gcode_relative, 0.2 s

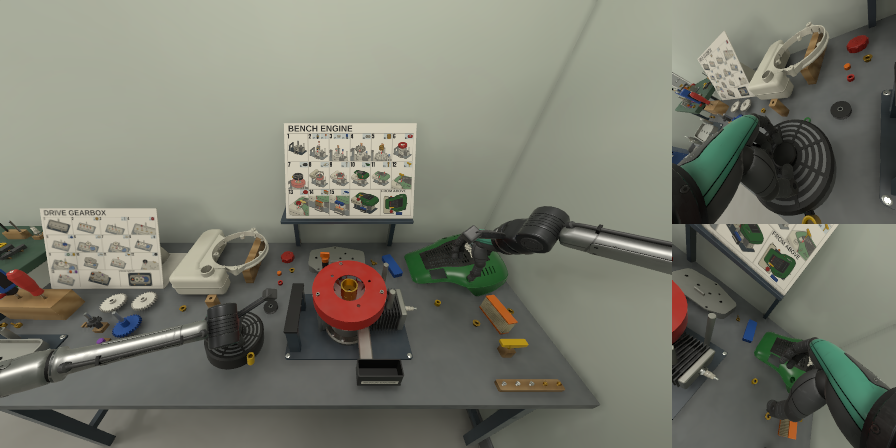R 497 -331 273, -1 0 -100, 100 0 -1, 59, tips 15 10 125, 24 84 126, 6 84 126, -10 40 66, -21 39 59. L 399 265 121, 1 0 -100, -72 -69 -1, 20, tips 17 -23 107, 17 -73 108, 6 -44 63, -10 -41 57, -22 -41 52. Base. Head 0 35. Camera 95 0 700, 80 0 -59, 0 -100 0

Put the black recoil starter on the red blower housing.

T1 G91 G1 X0.0 Y0.0 Z0.0 A0.0 B0.0 C0.0 S59.2
T2 G91 G1 X4.8 Y-17.6 Z36.2 A0.0 B-0.1 C-8.2 S5.3
T2 M100 (middle) 0.0 -1.0 -0.5
